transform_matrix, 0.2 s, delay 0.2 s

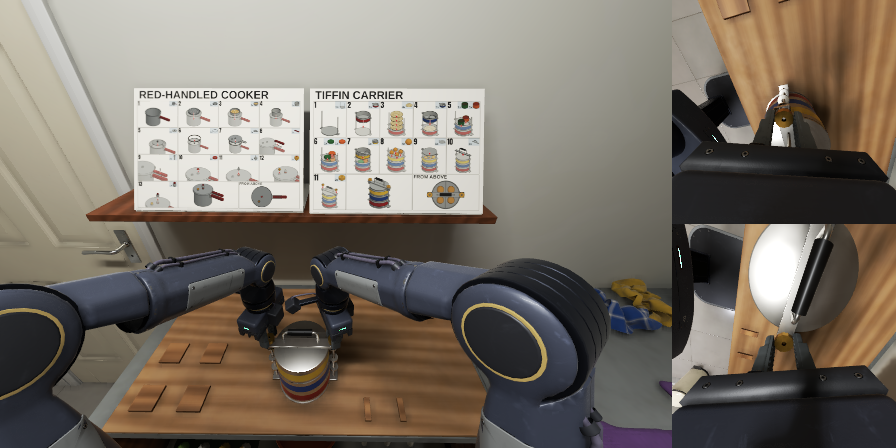R 424 7 184, -1 0 -100, 93 37 -1, 25. L 426 166 185, 0 0 -100, 95 -32 0, 25. Base. Head 0 31. Camera 62 1 723, 86 0 -51, 0 -100 0
right matrix: -0.366 0.930 -0.006 0.424 0.930 0.366 0.001 0.007 0.003 -0.005 -1.000 0.184; gripper: 0.025
left matrix: 0.318 0.948 0.000 0.426 0.948 -0.318 0.002 0.166 0.002 0.000 -1.000 0.185; gripper: 0.025
base: 0.000 0.000 0.000
head: 0.001 0.537

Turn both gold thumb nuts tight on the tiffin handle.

right matrix: 0.400 0.917 -0.005 0.423 0.917 -0.400 0.003 0.008 0.000 -0.006 -1.000 0.183; gripper: 0.000
left matrix: 0.894 0.449 0.001 0.426 0.449 -0.894 0.001 0.165 0.001 0.000 -1.000 0.184; gripper: 0.000
head: -0.002 0.540
